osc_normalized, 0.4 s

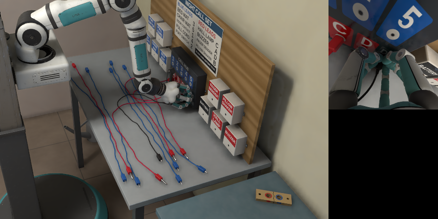R 691 -110 66, 87 -6 -48, -22 -93 -28, 12, tips 0 -13 141, 8 -3 138, 8 10 141, -4 16 142, -15 -11 143. Base. Camera -98 -1507 1201, 35 72 -60, 92 -40 5

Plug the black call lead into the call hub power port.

[-0.048, -0.004, 0.071, -0.004, -0.001, 0.000, 0.45, 0.000, -0.114, 0.037, 0.128, -0.037, 0.051, 0.067, 0.096, 0.040, -0.093, 0.066, 0.030, -0.109, -0.003, 0.029, 0.000, 0.000, 0.000]
